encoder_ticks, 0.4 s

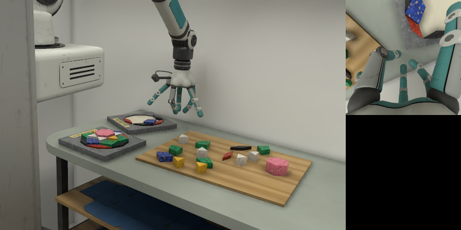R joints 4 66 63 0 51 6, 739 -52 80, 1 0 -100, 98 -19 1, 27, tips 0 -22 146, 109 -35 133, 13 17 146, -13 18 147, -109 -35 133. Torso joints 842. Base. Camera -445 -509 416, 89 36 -27, 39 -92 7
2099,2798,2766,2048,2623,2120,27,0,-22,146,109,-35,133,13,17,146,-13,18,147,-109,-35,133,842,0,0,2048

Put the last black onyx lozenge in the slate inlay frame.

2198,2762,2839,2047,2588,1829,27,0,-22,146,112,-37,130,13,17,146,-13,18,147,-112,-36,130,842,0,0,2048
